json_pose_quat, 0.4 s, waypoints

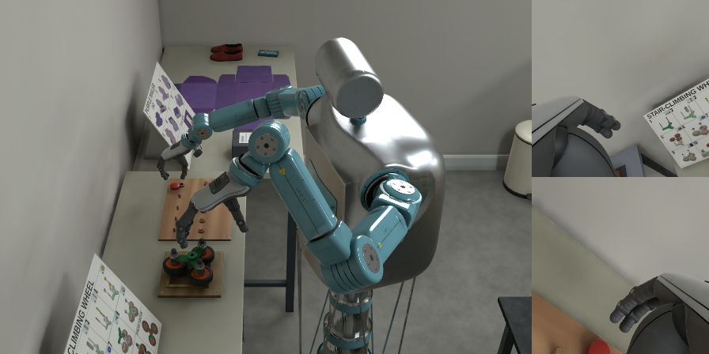R 395 -631 67, -1 0 -100, 91 -41 -1, 41, tips 15 19 124, 24 75 125, 7 74 125. L 464 328 592, 0 0 -100, -100 0 0, 96, tips 15 12 123, 21 -106 124, 4 -106 125. Base. Camera 668 1327 1437, -24 -78 -58, -96 29 0
{"right": {"position": [0.395, -0.631, 0.067], "rotation": [0.002, -0.840, -0.543, 0.002], "gripper": 0.041, "thumb": [0.015, 0.019, 0.124], "index": [0.024, 0.075, 0.125], "middle": [0.007, 0.074, 0.125]}, "left": {"position": [0.464, 0.328, 0.592], "rotation": [0.000, 0.707, -0.707, 0.000], "gripper": 0.096, "thumb": [0.015, 0.012, 0.123], "index": [0.021, -0.106, 0.124], "middle": [0.004, -0.106, 0.125]}, "base": [0.000, 0.000, 0.000]}

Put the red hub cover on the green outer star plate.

{"right": {"position": [0.395, -0.643, 0.061], "rotation": [-0.003, -0.875, -0.483, 0.001]}}
